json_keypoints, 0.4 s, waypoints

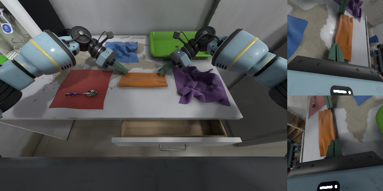R 594 -85 147, -23 77 -60, 94 0 -35, 2. L 597 87 146, -22 -76 -61, -94 0 34, 2. Base. Head 0 57. Camera 234 0 496, 54 0 -84, 0 -100 0
{"right": {"points": [620.8, -176.8, 218.9, 583.5, -84.8, 150.7, 603.8, -84.8, 143.0]}, "left": {"points": [622.9, 178.5, 219.2, 586.3, 86.8, 150.1, 606.7, 86.9, 142.6]}, "base": [0.0, 0.0, 0.000], "head": [-0.002, 1.001]}

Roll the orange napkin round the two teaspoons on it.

{"right": {"points": [620.8, -176.9, 218.8, 577.9, -84.9, 152.7, 609.4, -84.9, 140.7]}, "left": {"points": [622.2, 179.1, 219.4, 580.7, 87.3, 152.0, 612.4, 87.5, 140.7]}, "base": [-0.2, 0.2, 0.000], "head": [-0.004, 0.999]}
